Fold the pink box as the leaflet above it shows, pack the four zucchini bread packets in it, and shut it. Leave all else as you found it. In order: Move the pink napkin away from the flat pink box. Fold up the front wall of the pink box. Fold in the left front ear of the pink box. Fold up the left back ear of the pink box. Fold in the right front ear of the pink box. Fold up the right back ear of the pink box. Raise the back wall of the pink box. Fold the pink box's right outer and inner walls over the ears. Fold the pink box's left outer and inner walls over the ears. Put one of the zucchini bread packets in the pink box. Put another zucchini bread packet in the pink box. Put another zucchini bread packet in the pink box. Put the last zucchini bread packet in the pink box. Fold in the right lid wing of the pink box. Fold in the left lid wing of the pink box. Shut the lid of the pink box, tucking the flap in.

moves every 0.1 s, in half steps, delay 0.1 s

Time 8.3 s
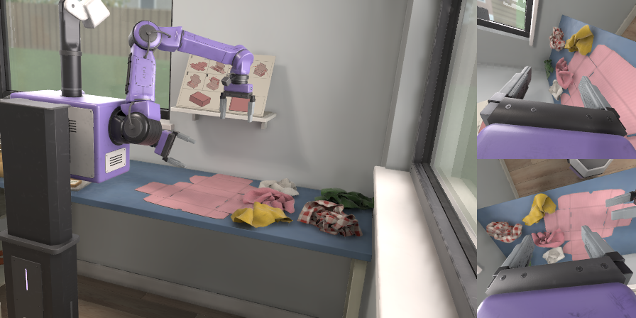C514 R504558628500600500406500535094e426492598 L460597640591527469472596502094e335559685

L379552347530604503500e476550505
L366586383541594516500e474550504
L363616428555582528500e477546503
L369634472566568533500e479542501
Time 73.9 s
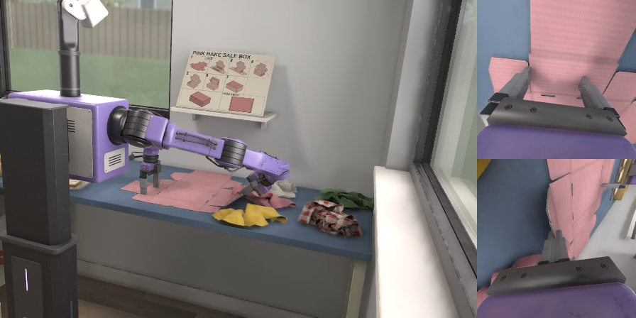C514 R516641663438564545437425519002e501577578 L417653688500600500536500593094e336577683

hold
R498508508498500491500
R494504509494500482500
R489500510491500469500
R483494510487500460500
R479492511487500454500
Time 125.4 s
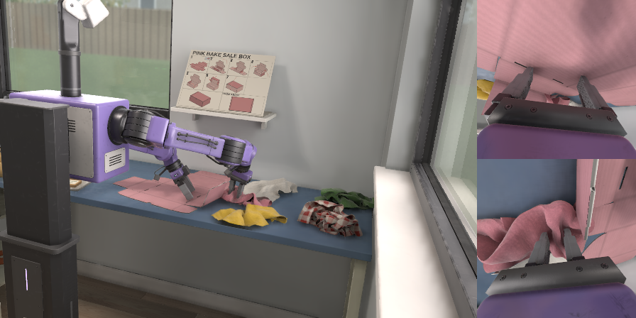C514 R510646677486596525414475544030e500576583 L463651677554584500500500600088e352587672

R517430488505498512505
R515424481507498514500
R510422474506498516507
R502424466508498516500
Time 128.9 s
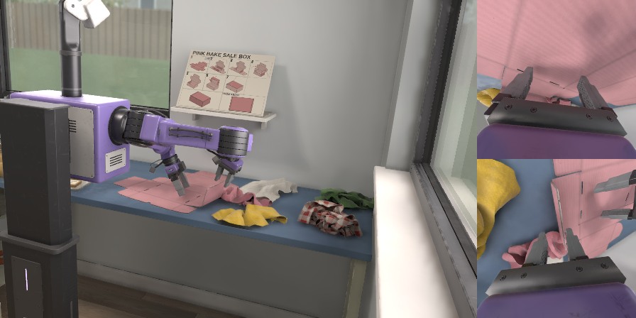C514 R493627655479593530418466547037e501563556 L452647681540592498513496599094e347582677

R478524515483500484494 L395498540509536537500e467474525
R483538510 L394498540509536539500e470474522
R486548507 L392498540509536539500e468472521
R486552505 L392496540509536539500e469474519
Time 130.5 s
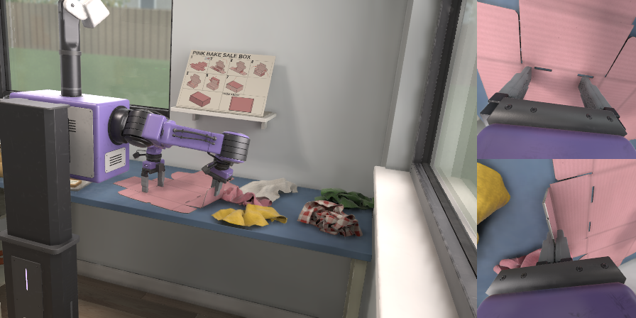C514 R488641658486596524416476549006e502569564 L419653694499600500551500586094e339578682

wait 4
R500500500
hold
hold
R500500502
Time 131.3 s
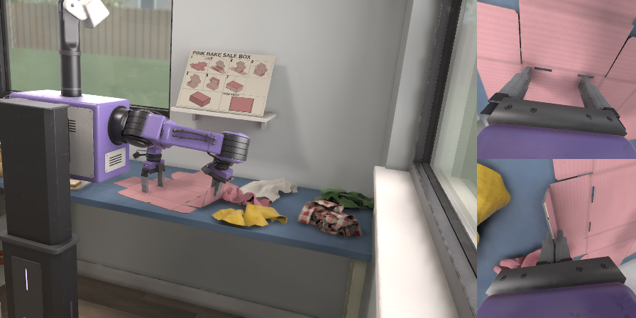C514 R488641658486596524416476549006e502569564 L419653694499600500552500586094e339578682

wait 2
R497502503498500493500
R493504504491500486500 L498520500
R486506505485500476500 L498524500
R482508506481500467500 L498526500
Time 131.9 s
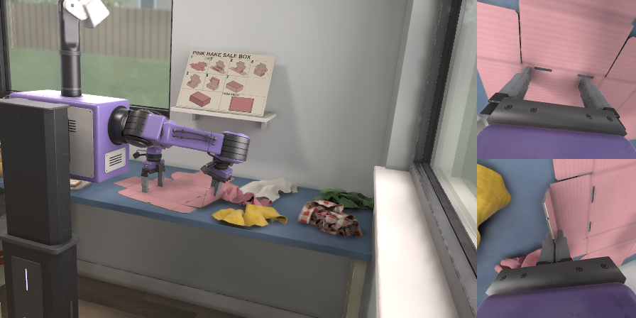C514 R488641658490597521416481550006e502569566 L419653694499600500552500586094e339578682

R480510507478500462500 L498528500
R479510509475500459500
R481512512475498459500
R483512512475498459500
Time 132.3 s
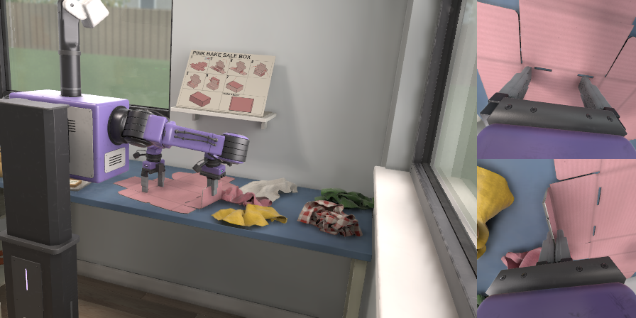C514 R485642658510599510415504552006e502572576 L419653694499600500553500585094e339578682

R483514512476498461500
R483514512476498461500e480528582
R482516514479498468500
R480518514483498475510
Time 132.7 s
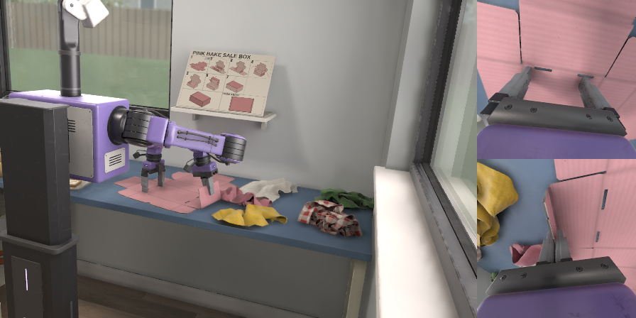C514 R483642660532595497418529550006e499576588 L419653694499600500553500585094e339578682

R478522515
R479522518497500497507 L500530502
R479518518501502506500
R479518518501502513510
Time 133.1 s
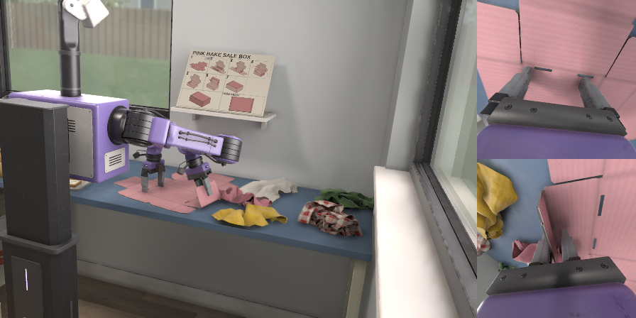C514 R480645661539592492421538547022e497578594 L419653694499600500552500585094e339578682

R479518518502502519500
R479518518503502521509
R479516518506502524500
R481514518508502527509
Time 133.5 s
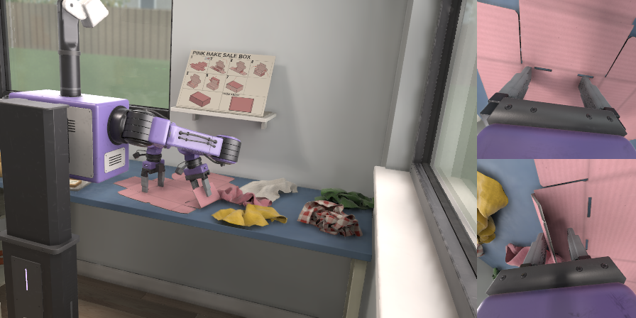C514 R477647663532595492418531549042e497579594 L419653694499600500552500585094e339578682

R481514518509502529500
R482516516509502531509
R484514517509502529500e503512480
R486514515507502529505
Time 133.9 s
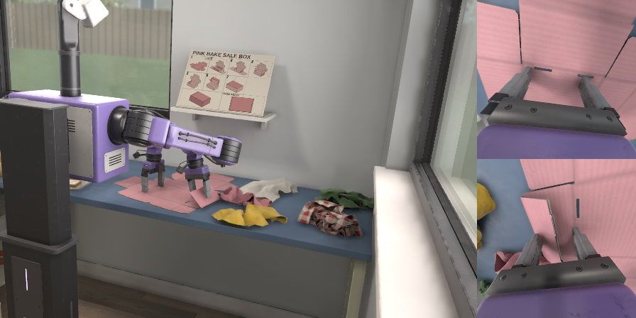C514 R474648665518598496415518551061e498579592 L419653694499600500552500585094e339578682

R489514512506500526500
R491516510506500526506
R494516509505500522500
R496518507506500518500
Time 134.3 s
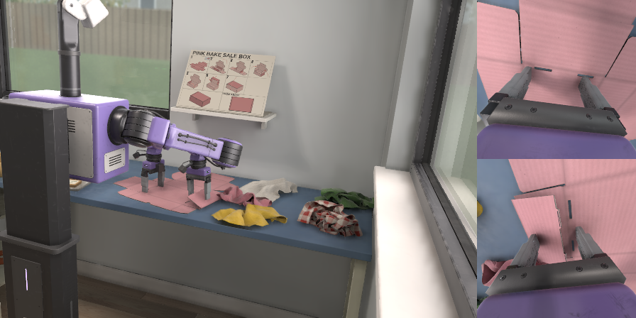C514 R472649666505600499414505551073e498580589 L419653694499600500552500585094e339578682

R499516506504500515500
R499516506
R501516504
R501518504
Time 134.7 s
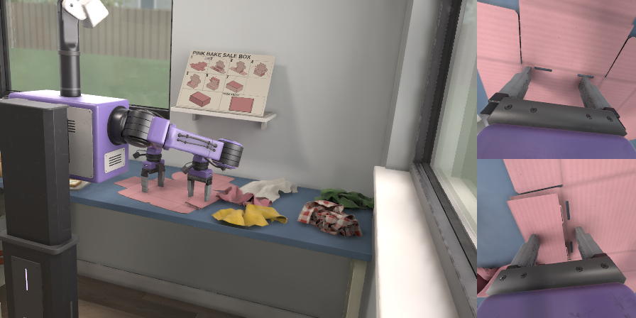C514 R472651666499600502414498551072e498580588 L419653694499600500552500585094e339578682

R501516504
hold
hold
hold
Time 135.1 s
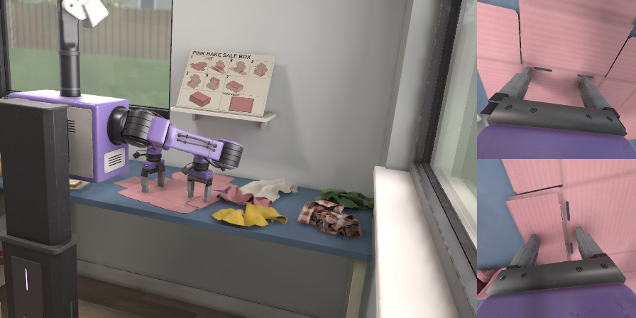C514 R472651666498600502414498551072e498581588 L419653694499600500552500585094e339578682

hold
hold
R501514504
R499516506
R499518506
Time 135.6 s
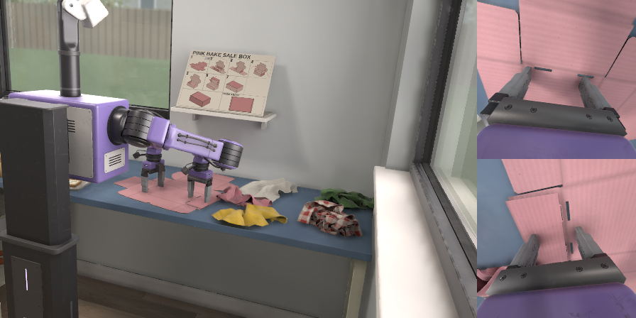C514 R472651666499600502414498551072e498581588 L419653694499600500552500585094e339578682

R496522507
R496524507
R494526509
R492528508501502506500
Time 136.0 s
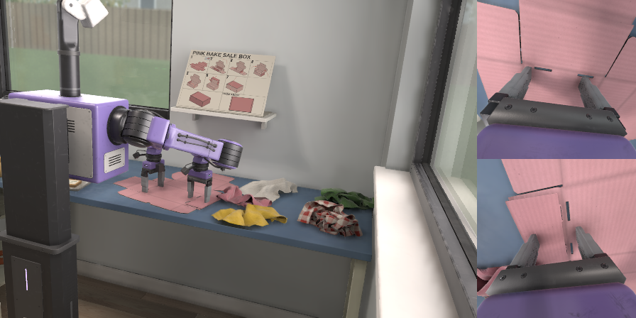C514 R472652666500600501414499551073e498581589 L419653694499600500552500585094e339578682

R489530510
R487532511
R485534513
hold
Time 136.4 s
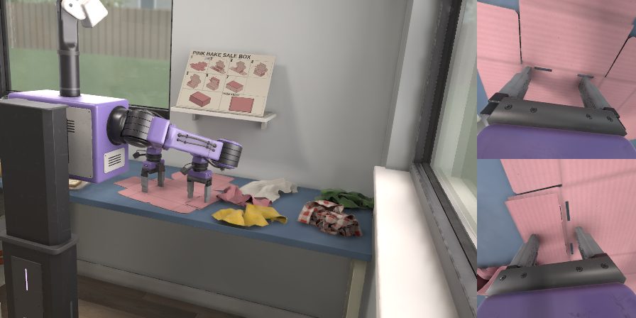C514 R471652667501600500414501551074e498581590 L418653694499600501552500585094e339578682

R485536511
R485534511
L504530501500498500500
hold
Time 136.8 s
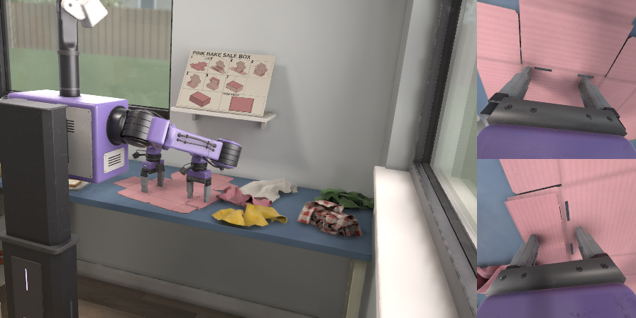C514 R471652667503600500414503551074e497581591 L418653694499600501552500586094e339578682

hold
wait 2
R486532509506500516500
R486530509508500518500
R486528509511500523500
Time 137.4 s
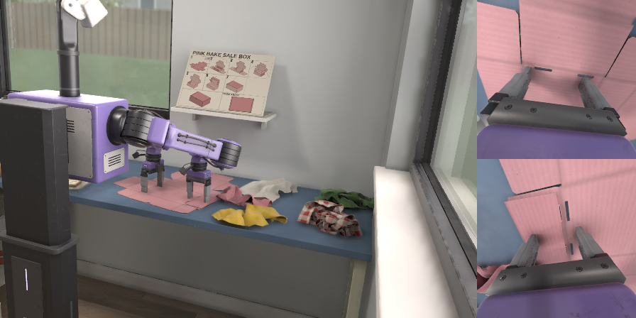C514 R471652667503600500414502551074e497581591 L418653694499600501551500586094e339578682

R486526509512500528500
R486524509513500530500
R486522509515500530500
R487522509514500528500
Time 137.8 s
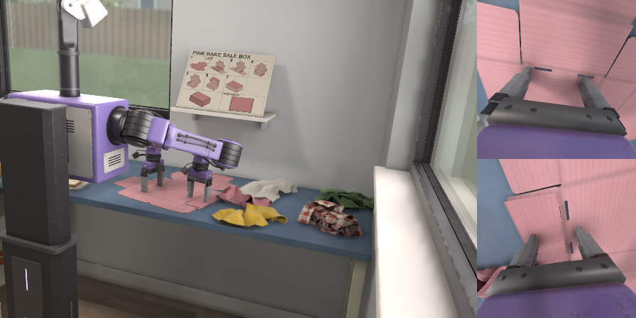C514 R471651667496600503414495551074e498580587 L418653694499600501551500586094e339578682

R487524509512500526500
hold
hold
R486528509
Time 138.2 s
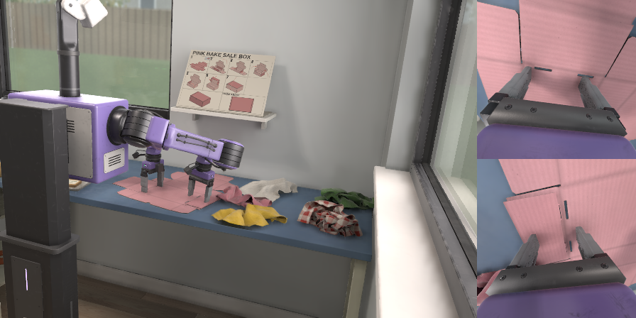C514 R471650667489599508415487551073e499580585 L418653694499600501551500586094e339578682

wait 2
R486530509
R485532511
R483534510 L504532501
R483538512 L504534501
R481538512e495522497
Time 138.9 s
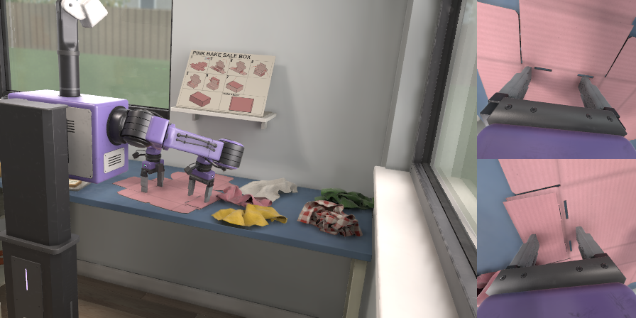C514 R471650667489599508415487551074e499580585 L418653694499600501551500586094e339578682

R478540513
R476540515
R473540516
R473540516
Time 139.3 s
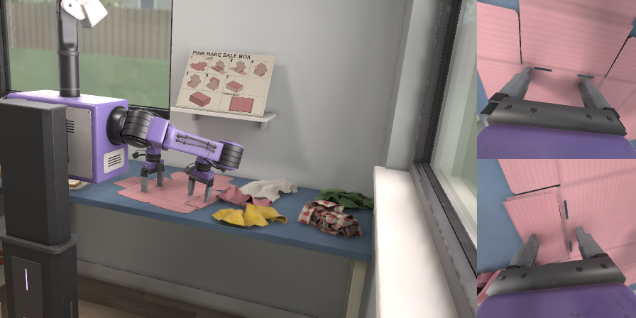C514 R471651667491599507415488551074e499581585 L418653694499600501551500586094e339578682

R471540518 L506536501
hold
hold
hold
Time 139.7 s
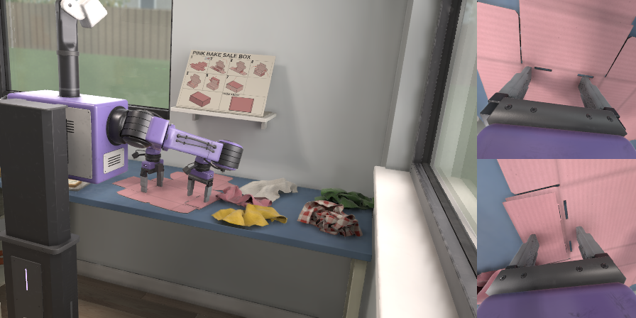C514 R471651667492599507415489551075e498581586 L417653694499600501551500586094e339578682

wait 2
R476536513 L508534502
R479532511 L506532501
R484528508 L505532503
R486522507 L503530503
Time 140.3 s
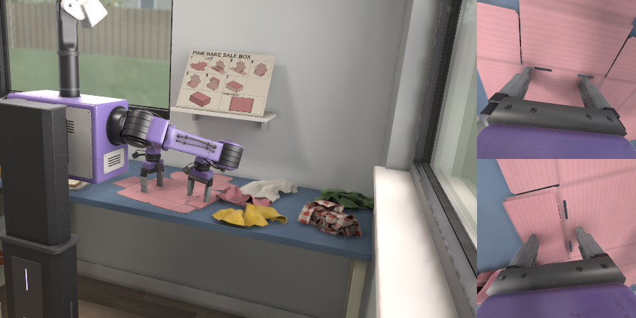C514 R471651668491599507415489551074e499581586 L417653694499600501551500586094e339578682

R486518507506498518500 L497528503500498500500
R486516509504496515500 L491528502500496500500
R479516511505492514500 L480528497500492500500
R474516514503488511500 L471526493500488500500
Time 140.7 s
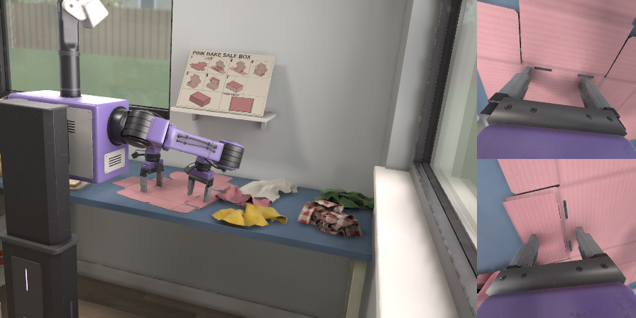C514 R470650668488599508415486550073e499580585 L417653694499600500550500586094e337577682

R467516517503484511500 L464526489502484500500e465510508
R465516516502484509500 L460526486502482500500
R465518518502484509500 L458526486501482502500
R465518518502484509500 L460526486502482500500
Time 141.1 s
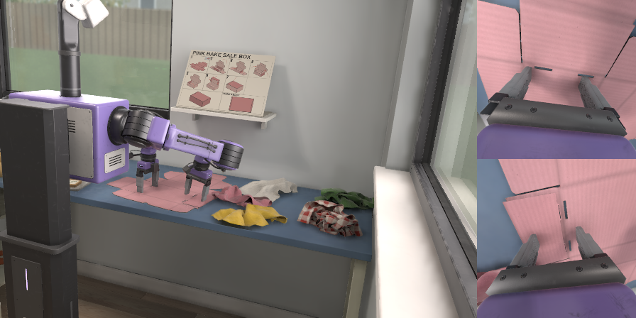C514 R466650670486599508411484543073e498581587 L412653692500600500544500590094e331577684

R465518518500484508500 L460526486501484502500
R465518516500484508500e489520518 L460526486501484502500
R467518517501484506500 L462526487501484502500
R470518515504484509500 L462526487502484500500
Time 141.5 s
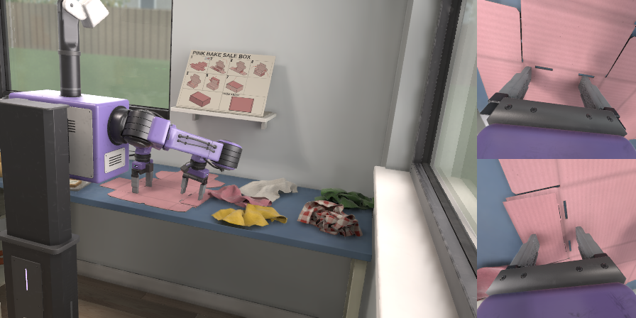C514 R462650672485599506408484536073e497582590 L406653690500600500536500593094e326576685

R483514510508486518500 L470526489
R497510505514490528484 L477526492501490502500
R515508499518492537500
R526506494523494543469
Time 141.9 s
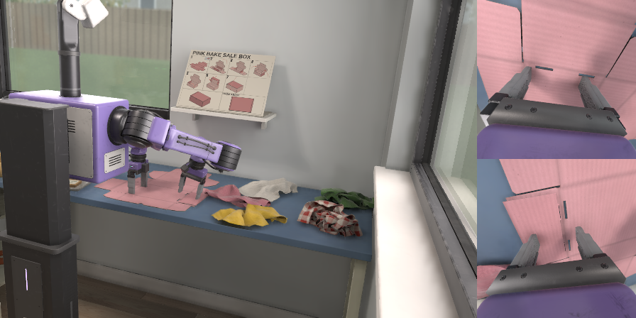C514 R461649672476597510408474530057e497583588 L403653688500600500531500595094e322575686

R522506495524496545500 L496526501
R519506496526496545491
R522506495526496543500e503508445
R517506496527496542492
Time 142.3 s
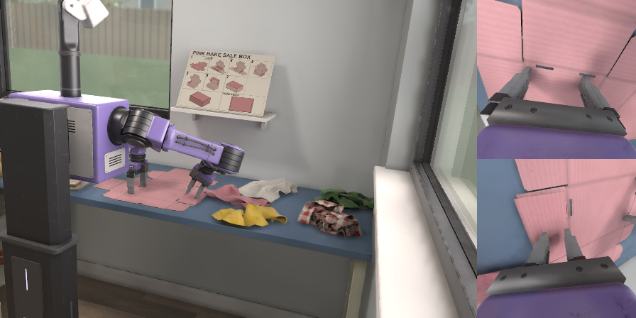C514 R464649672454587521416450522031e499583579 L402653688500600500531500595094e322575686

R517508496524498535500
R513508497518498527497
R513510499512498517500
hold
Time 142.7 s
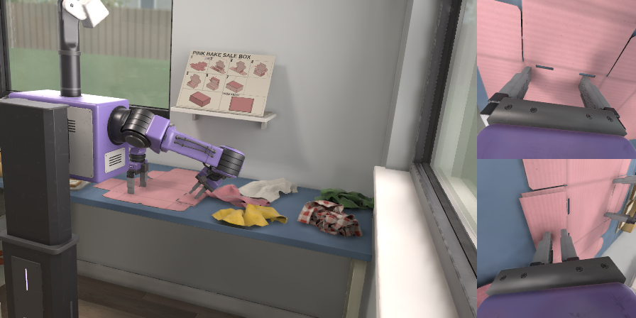C514 R466648671441575530425435515019e499584575 L402653688500600500531500595094e322575686

hold
hold
hold
hold
L498516501
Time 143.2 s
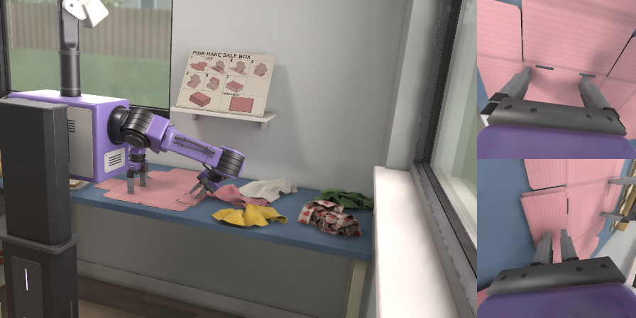C514 R466648671439573531427433513019e499584574 L402653688500600500531500595094e322575686

L498504501
R506512501 L500488500e496496501
R504512501 L504470501500500498482
L530458503498500489500
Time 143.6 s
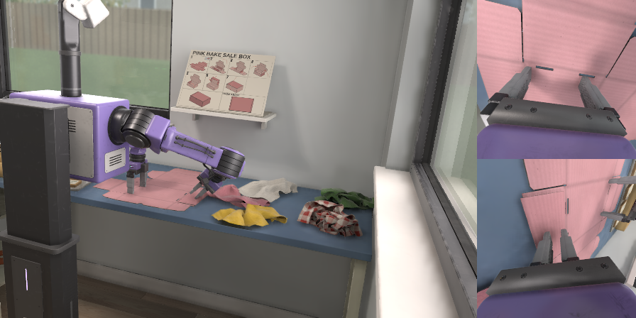C514 R466649671439573530427433514019e499584574 L402652688499600500531500595076e322575686

L559452504495500478474
L591458506490500467500e517512496
L615464507486500457474e525526492
L630468507483502451500e531534489
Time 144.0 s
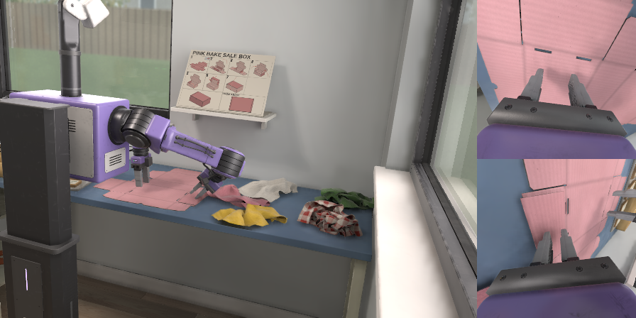C514 R466648671439573530427433513019e499584574 L413645688513599496531500595024e324575686

L636468508484502449476e537540484
L636470506484502449500e544540482
L633472503485502453500e551540477
L622486497488500464500e562534474
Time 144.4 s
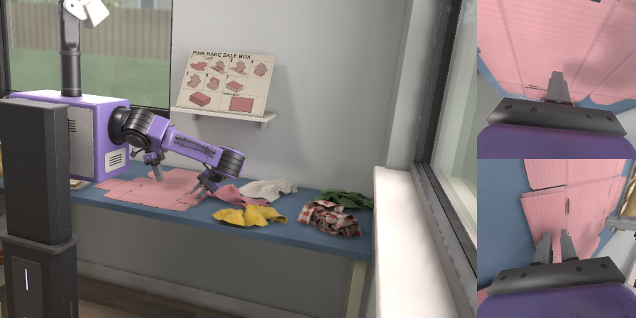C514 R466648671439573530427434514019e499584574 L432640689537592488532500595000e330580684

L610500488494500476500
L599516481
L592524475
L585530473
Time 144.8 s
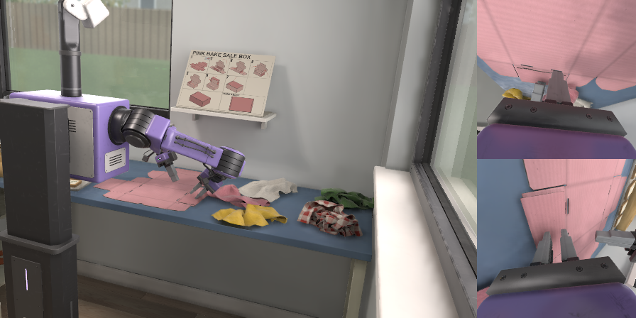C514 R466648671439573530427434514019e499584574 L448641687546588485532500595000e341583679

L576532475500500498500e577514455
L558538481
L540542489
L522542493
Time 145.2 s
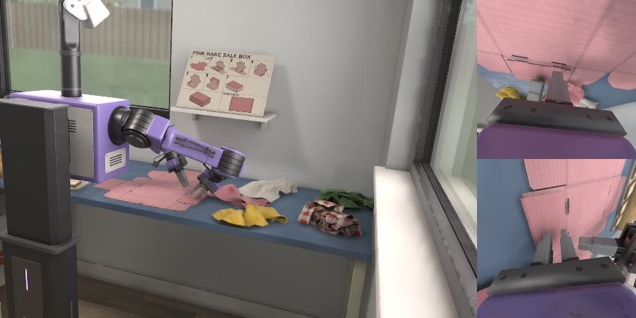C514 R466649671439573530427433513019e499584574 L458646684546587485532500595000e352585673

L513538497
L506534499
L504530501
R502508499 L501524502
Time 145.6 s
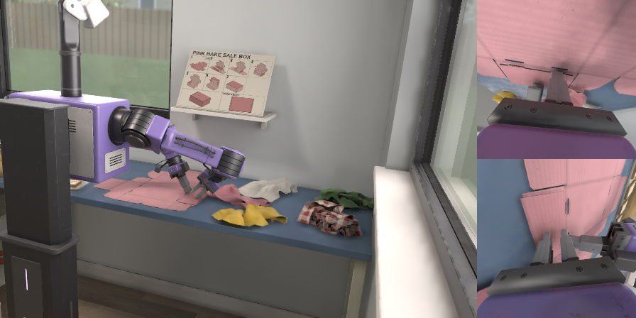C514 R466649671439573530427433514019e499584574 L459651683546587485532499595000e355587670

R509504496 L501516502
R520496493499502498500
R538486487497502495500
R555474487496504491500 L500516502
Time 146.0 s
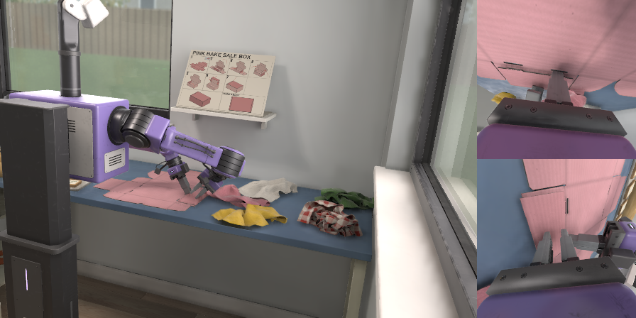C514 R468648670440574531426434514020e499583573 L460652683547587485532499595000e355587670

R564464489495504488511
R573456505492504482500 L500512500
R582454520490504473511
R586456535488504466500
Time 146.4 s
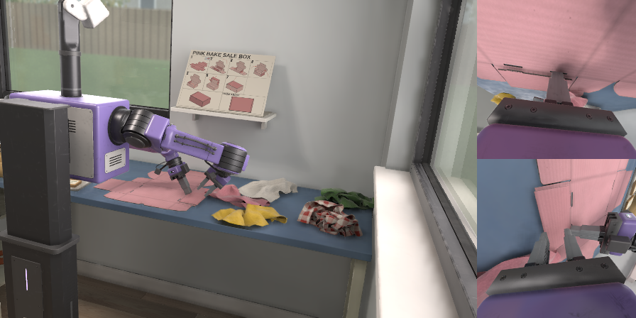C514 R478642670447579530421441518042e500579572 L460652683547587485532499595000e355587670

R584462545487506462512e499494547
R573476557486506457500e494502560
R559488564485508453506e489508578
R542500564486506457500
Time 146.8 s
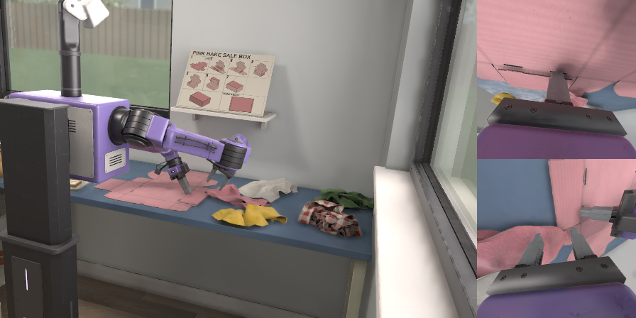C514 R489637677465590525412459523060e500578581 L460652683547587485532499595000e355587670

R529504557489506462500
R519504540492504475500
hold
hold
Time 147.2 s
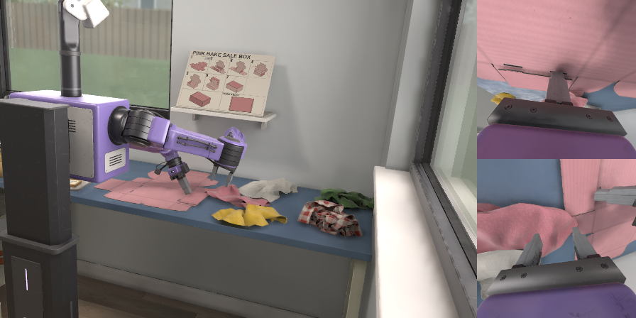C514 R493637684480596520407475528060e498579589 L460652683547587485532499595000e355587670

hold
hold
R503512505495500495500
R504522507489500487500
R506538510480500481500
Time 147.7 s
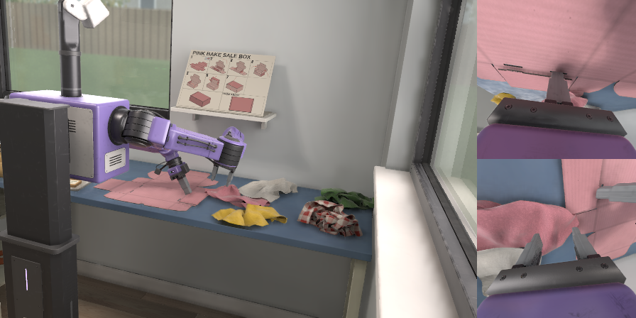C514 R493638684482596519407477528060e498579591 L460652683547587485532499595000e355587670

R506546510475500475500
R504550509473502475500
R503550505477502478500
R501546502481502483500e478516540
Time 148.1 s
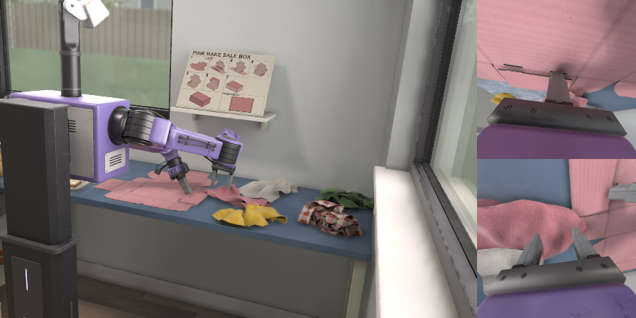C514 R494644686493600507405491530060e495580599 L460652683547587485532499595000e355587670

R502540500486500488500e481518528
R502534500
R502530500495500497489
R501522502
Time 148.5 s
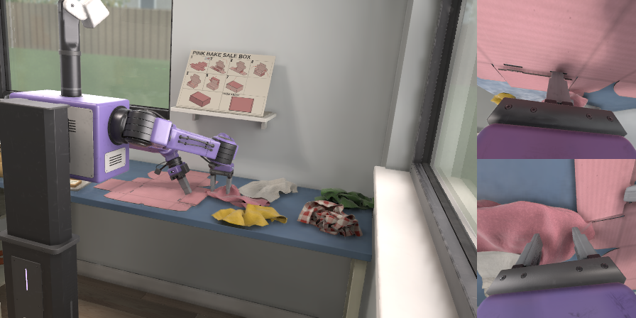C514 R494650685500600500405500531057e492582603 L460652683547587485532499595000e355587670

R501514502500500500500
hold
R502506500
hold
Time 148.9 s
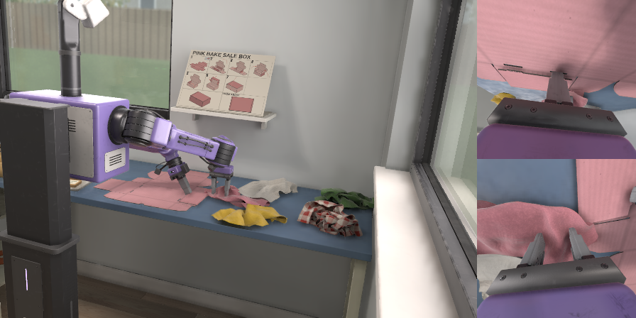C514 R494652686500600500405500531049e492583603 L460652683547587485532499595000e355587670

R502506500500500500490
hold
hold
R502504500498500500497
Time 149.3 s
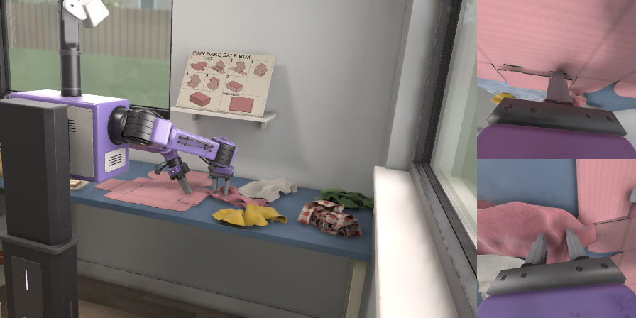C514 R494652686500600500405500531039e492583603 L460652683547587485532499595000e355587670

hold
hold
hold
hold
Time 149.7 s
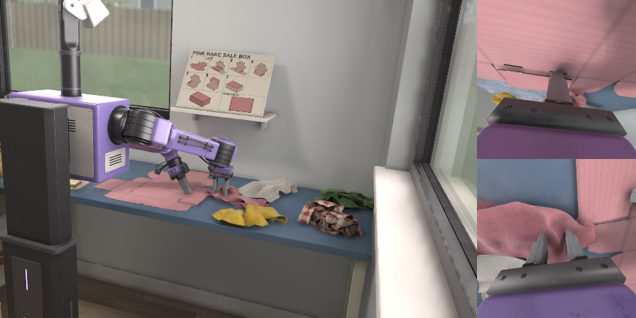C514 R494652686500600500405500531036e492583603 L460652683547587485532499595000e355587670

R502504500500500500490
hold
hold
hold
R504502501
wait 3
